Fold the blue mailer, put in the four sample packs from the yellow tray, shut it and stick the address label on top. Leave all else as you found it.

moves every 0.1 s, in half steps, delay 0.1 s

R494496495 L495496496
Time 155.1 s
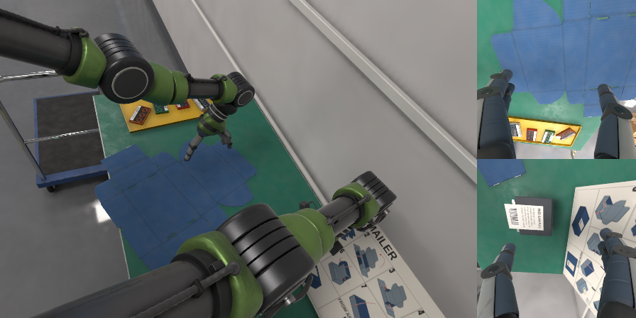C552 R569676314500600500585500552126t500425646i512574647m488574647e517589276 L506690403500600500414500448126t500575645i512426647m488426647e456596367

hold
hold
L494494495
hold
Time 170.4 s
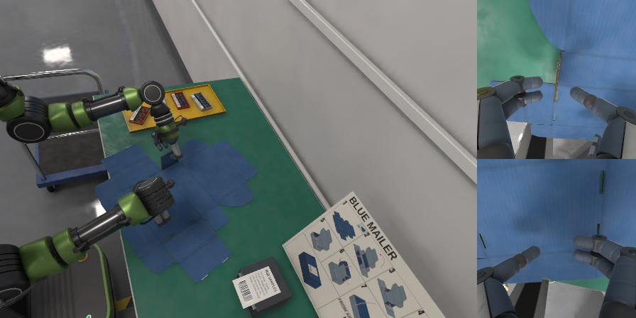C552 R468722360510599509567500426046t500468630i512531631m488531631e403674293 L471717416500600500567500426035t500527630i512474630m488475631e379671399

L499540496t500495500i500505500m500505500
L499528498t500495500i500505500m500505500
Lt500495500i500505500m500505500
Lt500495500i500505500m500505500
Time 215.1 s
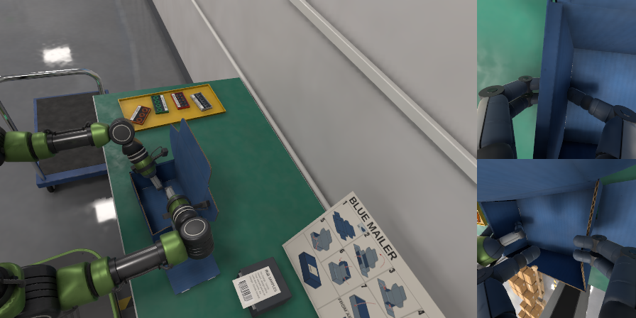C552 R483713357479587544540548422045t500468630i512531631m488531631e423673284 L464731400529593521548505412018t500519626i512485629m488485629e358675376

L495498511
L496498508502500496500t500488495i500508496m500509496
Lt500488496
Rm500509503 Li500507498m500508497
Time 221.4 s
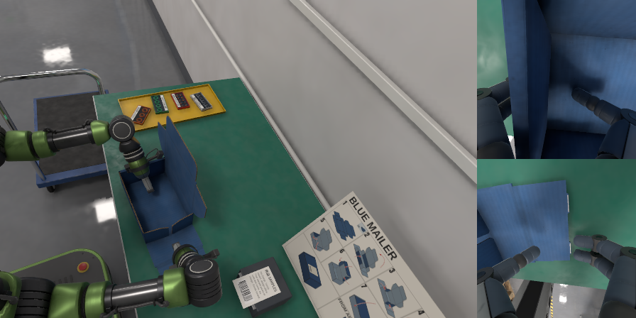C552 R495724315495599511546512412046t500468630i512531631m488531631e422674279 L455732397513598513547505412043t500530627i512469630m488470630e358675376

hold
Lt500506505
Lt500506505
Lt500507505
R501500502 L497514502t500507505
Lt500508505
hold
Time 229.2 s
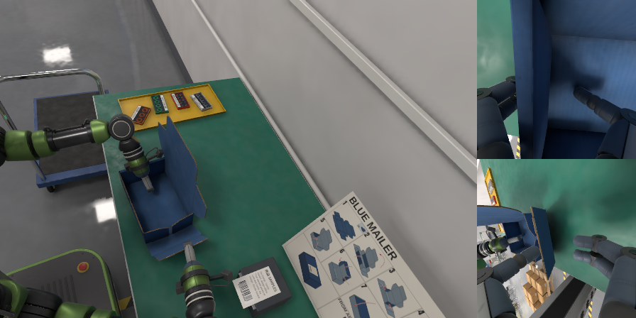C552 R501710316493572569532567433046t500468630i512531631m488531631e426673274 L455732397514598512547505412046t500532630i512469630m488470630e358675376

R474566547523494477500 Lt500505503
R456532571523488470500
R444504589522484465500
R438488598520482465500
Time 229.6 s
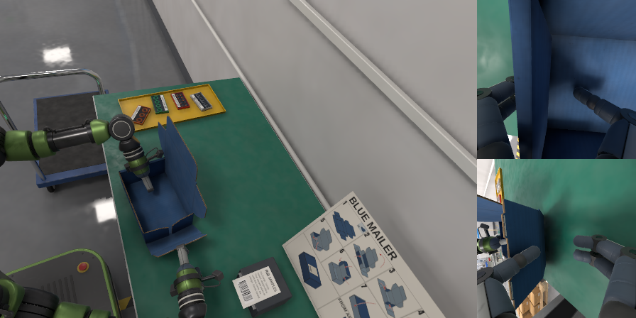C552 R496716326498564577545569443046t500468630i512531631m488531631e421674276 L455732397514598512547505412046t500532630i512469630m488470630e358675376

R436484601515482468500
R438484598511484473500
R445490586505486479500t500499500
R455494569503488483500
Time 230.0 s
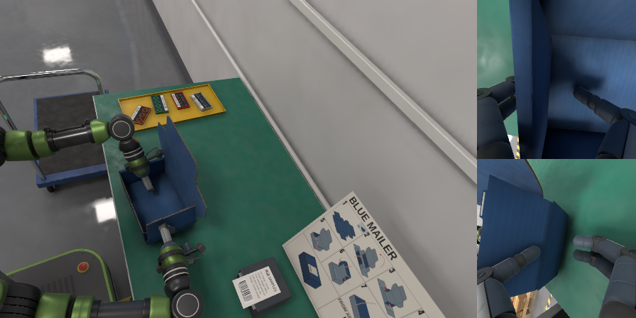C552 R486714341501559581560564453045t500469629i512531631m488531631e413675277 L455732397514598512547505412046t500532630i512469630m488470630e358675376

R462496557500488486500
R466496550499490488500
R474500537
Rt500496502
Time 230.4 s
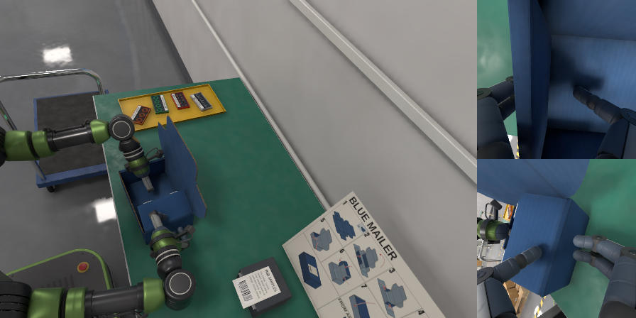C552 R481713350500559581567560456044t500470628i512531631m488531631e410675277 L455732397514598513547505412046t500532629i512469630m488470630e359675376

R495502511499498498500t500496502
R498502504
hold
hold
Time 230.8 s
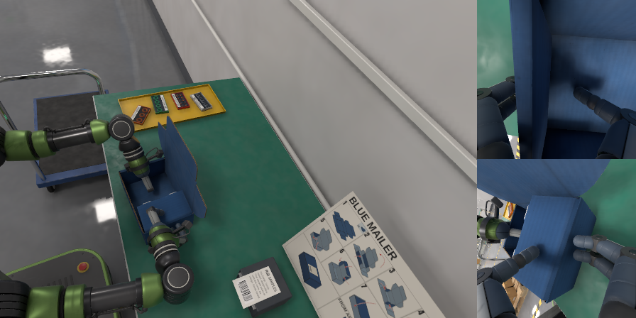C552 R480713351500559581568559457047t500467630i512531631m488531631e410675277 L455732397514598512547505412046t500532629i512469630m488470630e358675376

R499514503495504496500
R499526503493508493500
R501538504488510489500t500500501
R501542504487512487500t500501500
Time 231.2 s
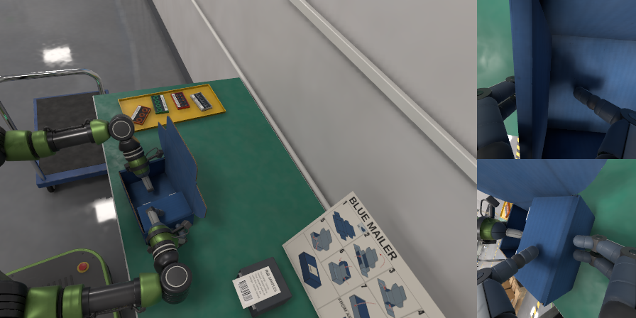C552 R480717351505562578569555452049t500465630i512531631m488531631e409675277 L455732397514598513547505412046t500533630i512469630m488470630e358675376

R501542504483514485500
R501542504481518486500t500503499 Lt500504503
R502540506475520485500 Lt500504504
R500540507474522486500t500503500
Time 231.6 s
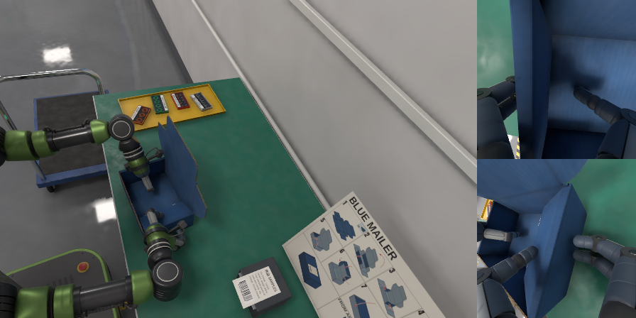C552 R481722352515568572568546443047t500466630i512531631m488531631e404675276 L455732397514598512547505412046t500532630i512469630m488470630e358675376

R503530508468522488500
R503520508466522492500
R504510507473516496500t500502500 Lt500504503
R502504503484510498500
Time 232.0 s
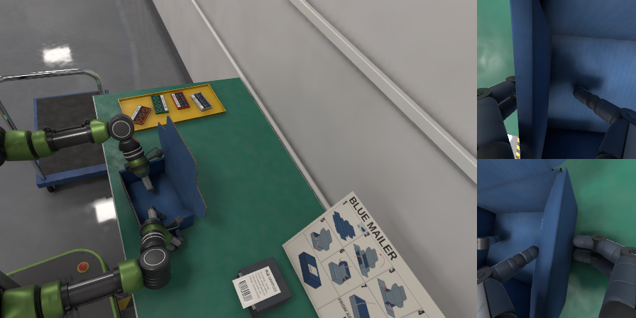C552 R481726353526578556562531428046t500468630i512531631m488531631e400675274 L455731397514598512547504412046t500532630i512469630m488470630e359675376

hold
hold
hold
R504508502486508500500i500496500m500496500
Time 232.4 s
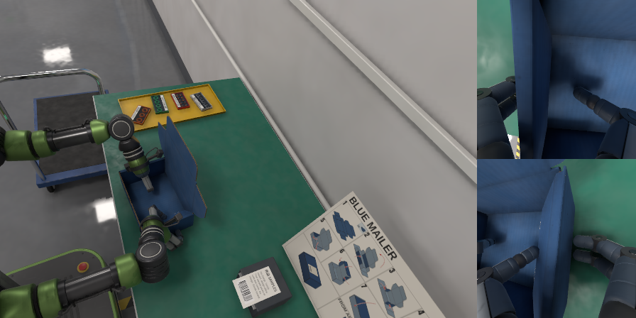C552 R481727353527580554561529426046t500468630i512531631m488531631e400675273 L455731397514598512547504412046t500532630i512469630m488470630e358675376

R507514503470516501500t500501500i500495500m500495500
R509518503457520500500i500495500m500495500 Lt500504502
R508518502454520500500i500495500m500495500
R509516499455518501500i500495500m500495500
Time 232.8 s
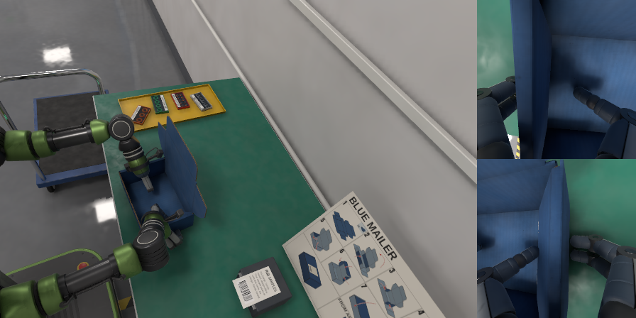C552 R482729352531588535554514417041t500468630i512526630m488526630e402675274 L455732397514598512547504412046t500532630i512469630m488470630e358675376

R508512494460516501500i500495500m500495500
R508508494470512499500i500495500m500495500 Lt500503503
R505504494482508498500i500495500m500495500
R505502494491504497500i500495500m500495500
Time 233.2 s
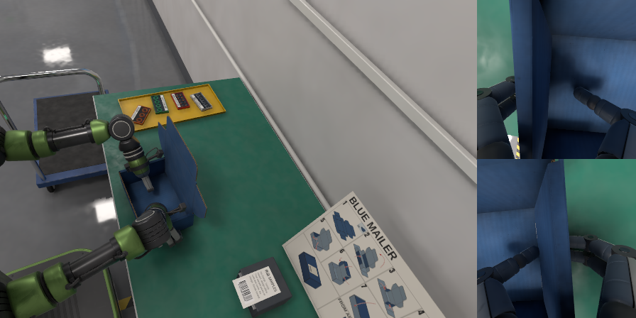C552 R484731351533593516548498412035t500468630i512520630m488520630e405675276 L455732397514598512547505412046t500532629i512469630m488470630e358675376

R504500492493502497500i500495500m500495500
R504500492i500495500m500495500
R504498492i500495500m500495500
R504498492i500495500m500495500
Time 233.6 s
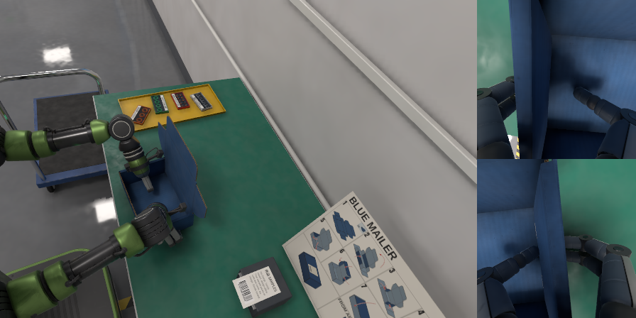C552 R484731350534593513547495412029t500467630i512513631m488513631e405675276 L455732397514598512547505412046t500532629i512469630m488470630e358675376

R505498494t500499500i500495500m500495500
R504498495501500497500i500495500m500495500 Lt500503503
R504498495502502496500i500495500m500495500
Ri500495500m500495500
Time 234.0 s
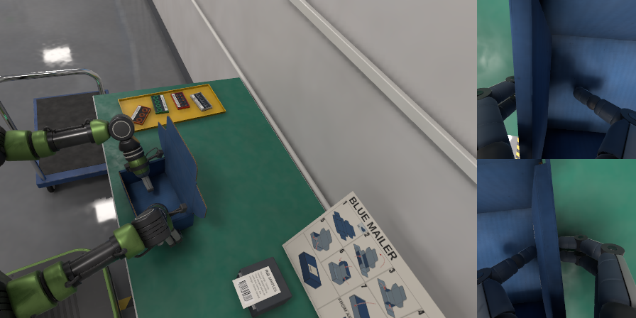C552 R485730349535593513547495412027t500464631i512508631m488508631e404675275 L455732397514598512547504412046t500532629i512469630m488470630e358675376

Ri500500499m500500499
Rt500511497i500497497m500497497
Rt500518493i500493495m500493495
Rt500522491i500490494m500490494
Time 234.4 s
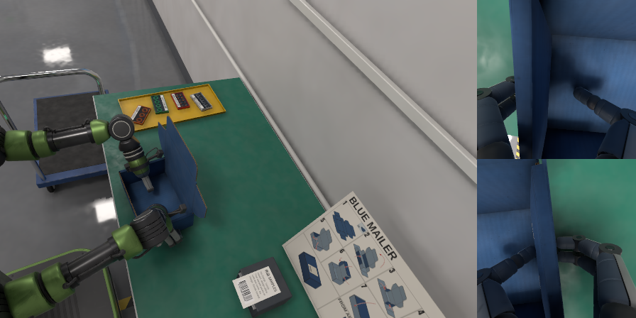C552 R485730349536593513546495411024t500466630i512507630m488507630e404675275 L455732397514598512547504412046t500532629i512469630m488470630e358675376

hold
Rt500518491i500489494m500489494
Rt500513494i500489495m500488495
Ri500488495m500488495
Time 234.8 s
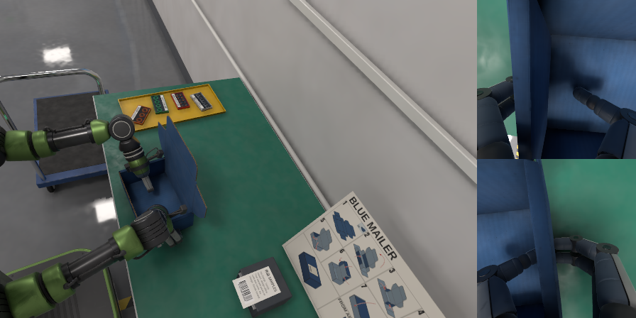C552 R485731348536593513546495411006t500479625i512502628m488503628e404675275 L455732396514598512547505412045t500531629i512469630m488470630e359675376

Rt500508498i500488495m500488495
R496496505i500488494m500488493
Rt500508497i500488493m500488492
Rm500488492
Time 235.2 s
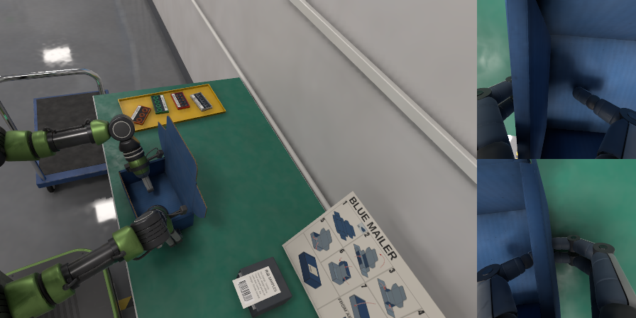C552 R485730348536592513546495411004t500480626i512501629m488501630e404675275 L455731396514598513547505412045t500531630i512469630m488469630e359675376

Lt500504504
Ri500488492
Rt500508497
Lt500505503
hold
Ri500488491m500487491
R496500505501500497500t500506498i500490493m500489493 Lt500505503
R499504503497504485500t500504499i500492494m500491494
R500510500495506472500t500502500i500493495m500492495 Lt500505503
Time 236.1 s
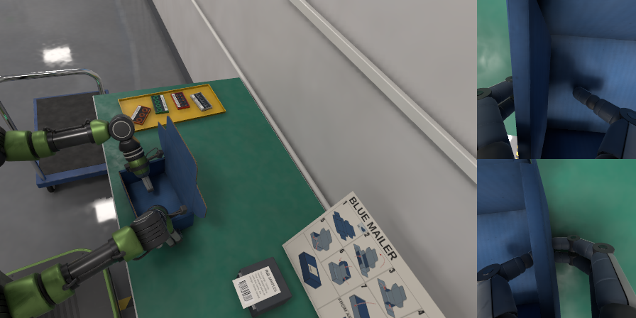C552 R485730348537592513545494411004t500480627i512501630m488501630e403675274 L455732397514598513547505412046t500532630i512469630m488469630e358675376

R500514500499506467500t500500501m500493496
R498516501504504471500m500494497 Lt500505503
R498518501507502478500t500500501i500494496
R498520501t500503498i500497498m500497499
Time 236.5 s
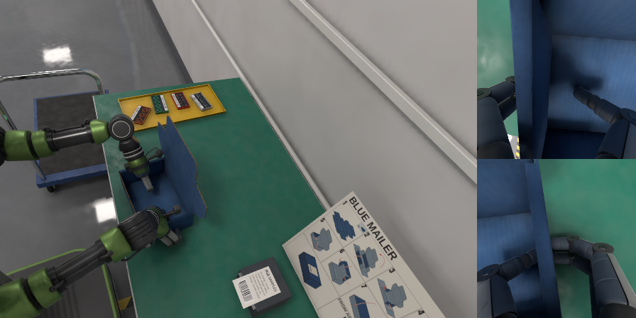C552 R486730348551585513541488410006t500477628i512500629m488500628e399675271 L455732397514598513548505412046t500532630i512469630m488469630e359675376

R496520501504502488500t500503498
Ri500497499m500497500
hold
Rt500502499
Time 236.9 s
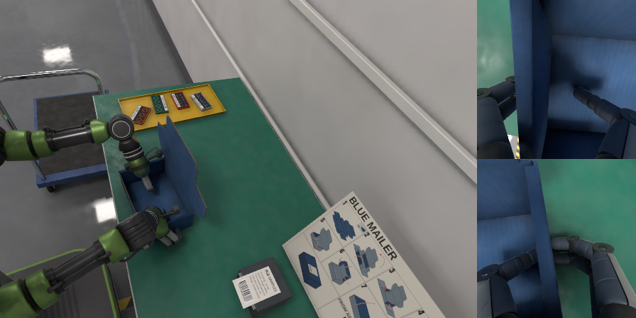C552 R486730348551585512541489409006t500478628i512500630m488500629e399675271 L455732397514598513548505412046t500532630i512469630m488469630e359675376

Rm500497499
Ri500498499
R497514499502500492500t500501499i500499499m500499499 L498512501
R500506500501500497500t500499500i500501500m500500501 L506502501505496504500t500504503
R500500500496500501500t500498500i500502500m500502500 L508490502
R499496498492502503500t500497500i500503500m500503500 L507476503
R498472497487502509500t500496500i500504500m500504500 L503456501501498502500
